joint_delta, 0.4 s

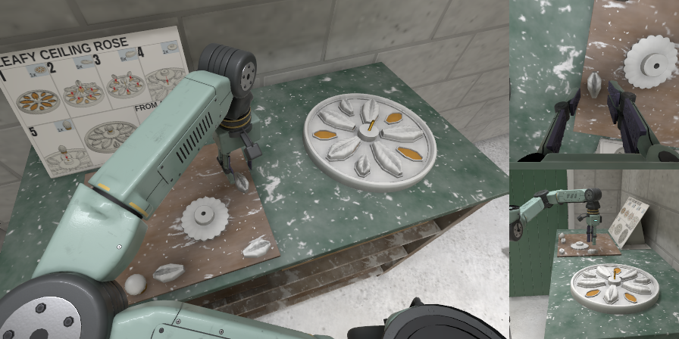R joints -71 105 76 113 71 97 123, 648 86 84, 0 0 -100, -21 98 0, 46. Torso joints 618. Base. Camera 296 145 553, 57 -15 -80, -29 -96 -2

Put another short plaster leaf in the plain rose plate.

R499488517511517488496500 B500500500
